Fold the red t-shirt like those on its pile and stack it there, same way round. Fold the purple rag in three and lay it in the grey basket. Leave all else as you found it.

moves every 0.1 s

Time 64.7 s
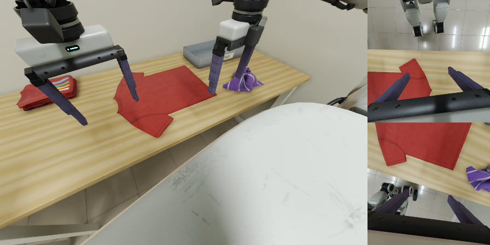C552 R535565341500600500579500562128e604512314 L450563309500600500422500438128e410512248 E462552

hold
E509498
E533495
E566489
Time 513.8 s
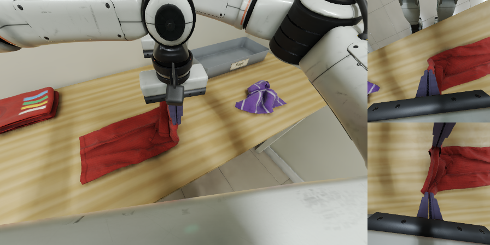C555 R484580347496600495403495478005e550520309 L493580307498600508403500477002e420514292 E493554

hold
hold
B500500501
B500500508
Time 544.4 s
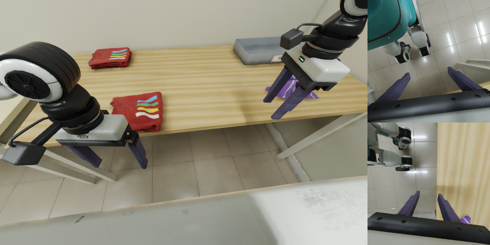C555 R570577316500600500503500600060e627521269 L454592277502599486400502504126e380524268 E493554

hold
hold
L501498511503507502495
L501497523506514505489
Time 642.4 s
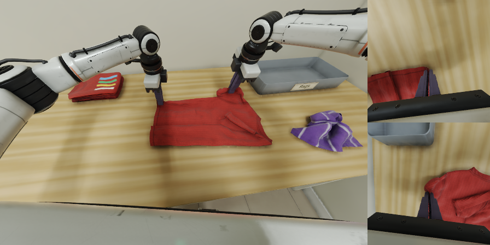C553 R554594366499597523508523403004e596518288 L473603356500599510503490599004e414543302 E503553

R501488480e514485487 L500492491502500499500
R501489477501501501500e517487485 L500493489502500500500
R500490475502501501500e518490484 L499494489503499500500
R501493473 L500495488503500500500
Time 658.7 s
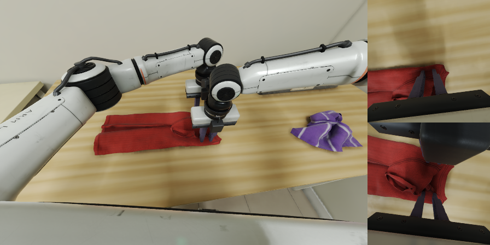C553 R521608310500600507600500509024e592521291 L518608339501600496600500509024e452543305 E503553

R501501494e501496499 L499501504
R501501492 L499501506
R501501491 L499501507
R502501490 L499501507
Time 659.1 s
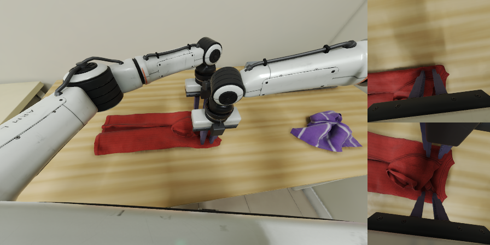C553 R521608308500600507600500509024e592520291 L517609341501600496600500509024e453543305 E503553

R502501490 L499501507
R502501491 L499501507
R501501493 L499501505
R501500495 L499501504
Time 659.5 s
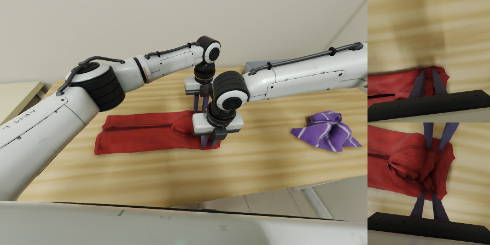C553 R522608304500600507600500509024e593519290 L517609343501600496600500509024e454543305 E503553

R500497497 L500497503
R500494499 L500493502
R500489500 L500489501
R501487500500500500503 L501487500501500500503
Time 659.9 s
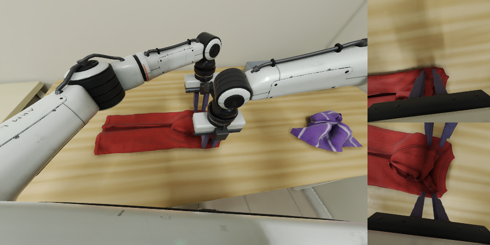C553 R522606303500600507600500509024e594518289 L517606344501600496600500510024e454541305 E503553

R503487501500500499500 L503487500501500499500
R506488502499500498505 L506488501501500498505
R510488502498500497500 L510488502502500497500
R514489503499500496503 L515488502502500497508
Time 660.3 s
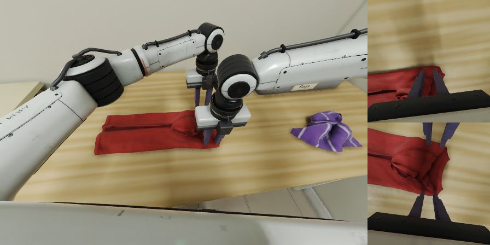C553 R525600304502600505600497509029e595515288 L520600345504600498599497510029e454539305 E503553

R518489504499500496500 L519488502502500497500
R519490503499500497500 L520489502502500497500
R512494502e506494494 L513494502
R504498501
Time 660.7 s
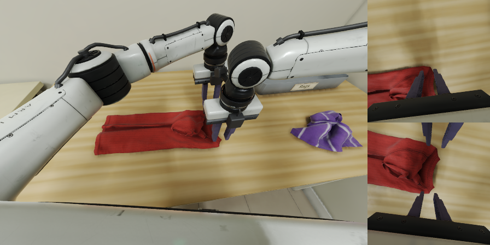C553 R531596305506600504599493509032e598513285 L527596345507600501599493509032e459537304 E503553

hold
hold
R501507500500500502500 L500507499501500503500
R501513499500500505500 L501513499501500506500e512500495
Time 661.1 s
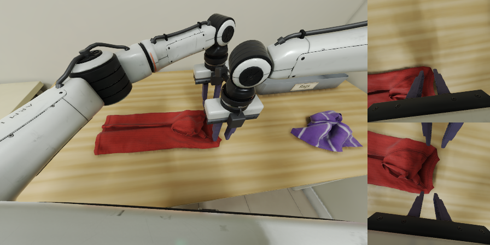C553 R532597305505600504599494510032e599513285 L527597345506600501599494509032e461537304 E503553

R502515499500500506500 L502516499501500506500e514500495
R501514500500500506503 L501514500502500506503
R500513500500500506500 L499513500502500506500
R500512500500500506500 L499512500502500506500
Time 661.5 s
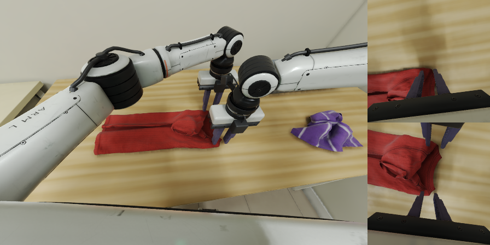C553 R532603305496600504599503510032e605518282 L527603345496600504599504509032e467537301 E503553

R500511500500500504500 L499511500501500504500
R500510500 L500510500
R500509500 L500509500
R499508500500500500492 L500508500500500500492
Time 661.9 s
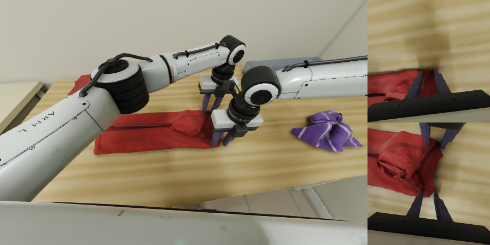C553 R532608305493600504599507510035e607522282 L527608345493600505599507509035e470539300 E503553

L499505500
R498502500500500500486 L498502500500500500490
R497501500 L497502500
R497501500500500500490 L497502500500500499490
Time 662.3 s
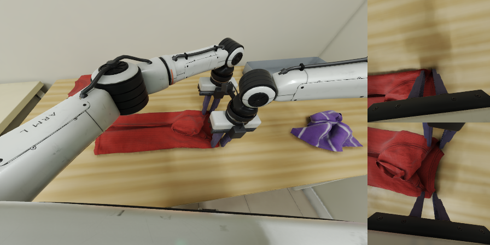C553 R531609305492600504599507510021e606522283 L526609345492600505599507510025e469540300 E503553

R498501499500500500490 L497502500500500499490
R497501499500500500490 L497502500500500500491
R497501499500500500490 L497502500500500500492
R497501500500500500490 L497502500
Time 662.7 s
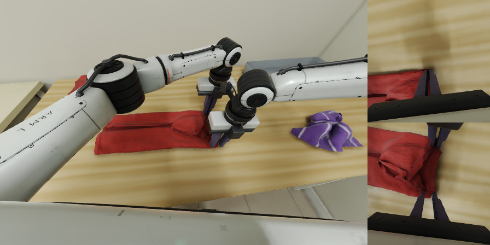C553 R530609305492600505599507509023e606522283 L525608345493600505599507509007e467540301 E503553

R498501500499500500490
R499501500499500499494
R500501500500500500494
R500501500500500500494
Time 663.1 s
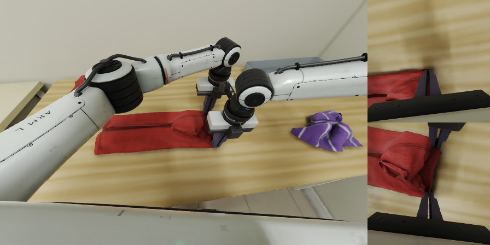C553 R529608305492600505599507510003e605522284 L525608345493600505599506509006e466540302 E503553

L499502500
hold
hold
hold
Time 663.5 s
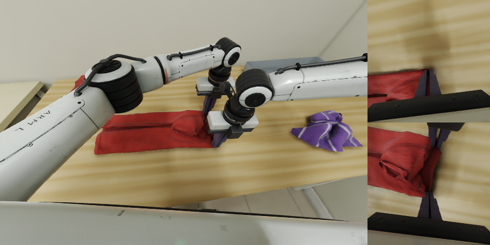C553 R529608305493600505599507510003e605522284 L525608345493600505599506509006e466540302 E503553

R499496499 L497497500499500500500
R497491499500500499500 L496492500498500499500
R496488499 L496488500
R497488500500500499500e495489501 L496487500499499499500
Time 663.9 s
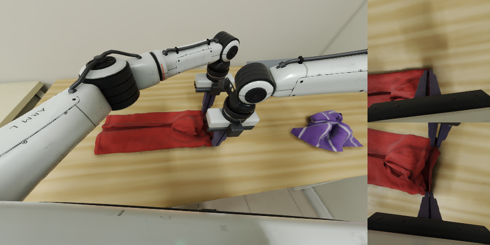C553 R528604304494600505599506509003e604520284 L523605345494600503599506509006e464539302 E503553

R497488500500500499500 L497488500498499499500
R497488499500500498500 L497488500498500498500
R497488499 L496488500
R497488499 L496488500499500499500
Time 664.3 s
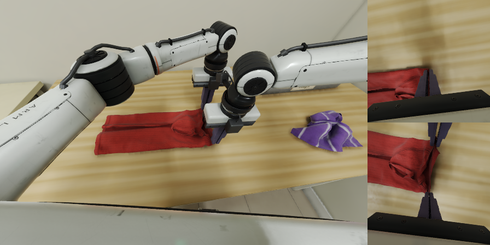C553 R527599304496600505599504510003e602516284 L522600345496600501599504510006e462537303 E503553

R498493500
L500498500499500500500
hold
hold
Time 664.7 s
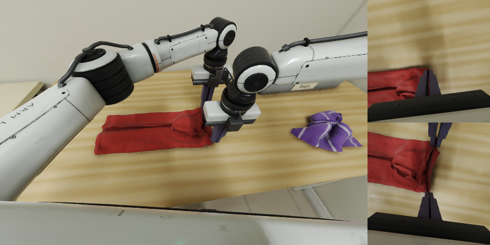C553 R527598304496600505599504510003e601516284 L522598345497600500599503510006e461536303 E503553

R503507500 L502507501
R506513500500500501500 L504513501501500500500
R507514500 L505514501
R506511500500500501500 L504511500501500500500
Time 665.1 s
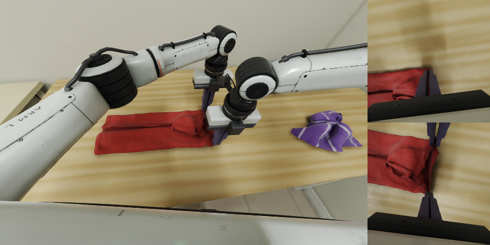C553 R529602304495600505599505510003e603518284 L523602345497600500599503510006e463538303 E503553

R505508500500500502500 L502508500
R504505501500500502518 L502506501501500500500
R504502501
R504500500499500500531 L500501500
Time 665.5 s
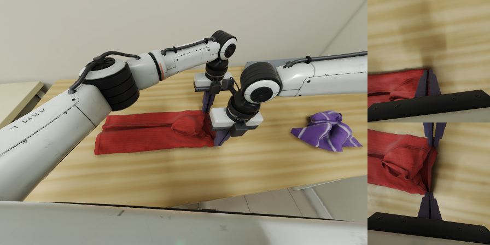C553 R531605304492600505599507510013e606520282 L524605345497600501599503510006e464539302 E503553

R502498500
R500495501500500500523
R499493501
R499492501
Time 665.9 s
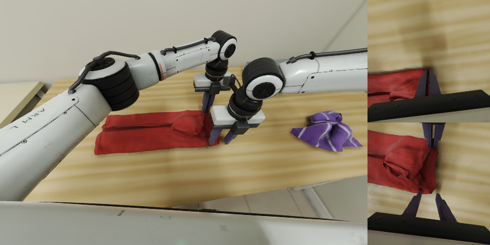C553 R531603304492600504599507510047e607520281 L524605345497600501599503510006e464539302 E503553

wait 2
R500500500
hold
R500500501
R499503503
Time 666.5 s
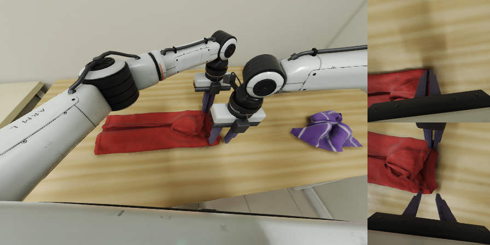C553 R531602305492600504599507510047e607519281 L524605345497600501599503510006e464539302 E503553

R498506505
R498508504
R498508503
R499508502
